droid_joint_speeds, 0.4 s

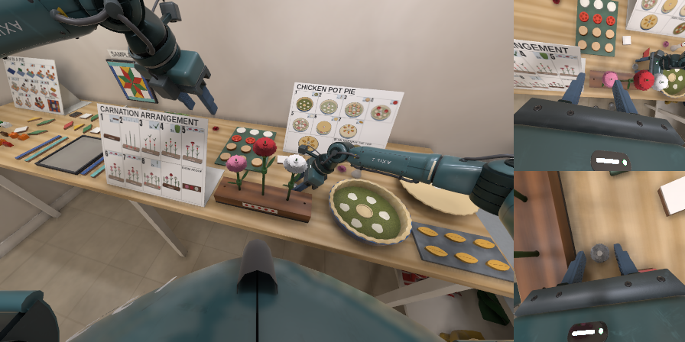R joints 74 42 -99 81 -76 46 -46, 532 -148 24, 12 49 -87, 97 -25 0, 52. L joints 114 45 -89 110 -89 79 46, 488 127 355, 46 -19 -87, -38 -93 0, 51. Torso joints 454. Base. Head 0 46. Camera 110 0 533, 70 0 -72, 0 -100 0

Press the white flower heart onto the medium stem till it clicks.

[-0.02, -0.03, 0.00, -0.04, 0.00, -0.01, -0.01, 0.53, 0.00, 0.00, 0.00, 0.00, 0.00, 0.00, 0.00, 0.54, 0.000, 0.000, 0.000, 0.000, 0.00, 0.00]
